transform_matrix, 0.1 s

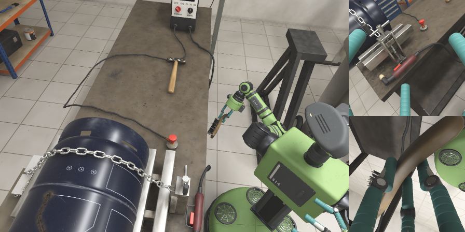R -100 -501 687, 48 -5 -87, -87 11 -49, 29. L 336 83 1140, 9 -99 -7, -99 -9 8, 102. Camera 776 39 1765, -45 -50 -74, -78 62 6
right matrix: -0.126 -0.867 0.482 -0.100 -0.992 0.114 -0.055 -0.501 -0.008 -0.485 -0.874 0.687; gripper: 0.029
left matrix: 0.089 -0.992 0.086 0.336 -0.062 -0.091 -0.994 0.083 0.994 0.083 -0.069 1.140; gripper: 0.102

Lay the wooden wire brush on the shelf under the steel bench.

right matrix: -0.126 -0.866 0.484 -0.100 -0.992 0.115 -0.054 -0.501 -0.009 -0.487 -0.873 0.662; gripper: 0.020
left matrix: 0.089 -0.992 0.086 0.336 -0.062 -0.091 -0.994 0.084 0.994 0.083 -0.070 1.115
